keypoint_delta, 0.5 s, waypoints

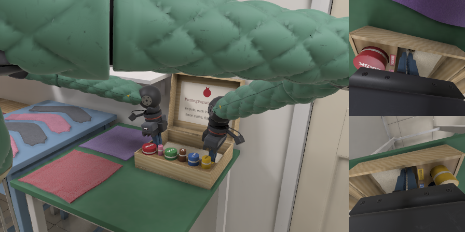R 135 532 915, -10 99 11, -46 5 -89, 6. L -57 532 1017, 15 99 -2, 47 -5 88, 4. Base. Camera 1337, 0 37 93, 100 -1 0

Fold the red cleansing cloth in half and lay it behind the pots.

R500499500506500510495501489 L500501500506499513492501487 B500500500
